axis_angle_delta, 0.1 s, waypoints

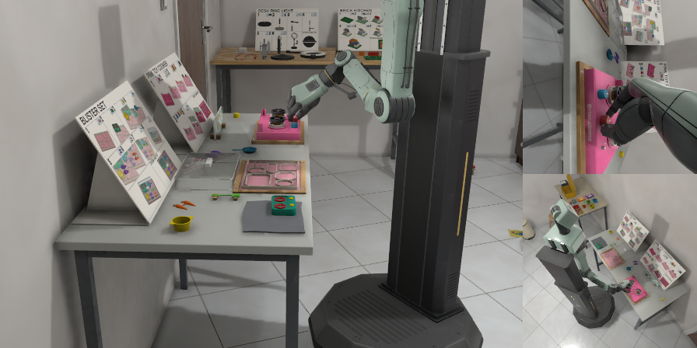R 122 -428 63, 4 -61 -79, 100 6 0, 6, tips 19 39 148, 21 74 150, 9 54 76, -13 52 67. Base. Camera 1319 1229 601, -50 -79 -35, -84 54 -1

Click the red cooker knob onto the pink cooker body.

position: -0.1 0.0 -0.1; rotation: 0.03 0.03 1.00 13.4; gripper: 0.0; thumb: 0.3 2.1 -0.7; index: 0.3 -2.0 -0.8; middle: 0.0 -0.1 0.1; ring: 0.0 0.0 0.0
base: 0.0 0.0 0.0
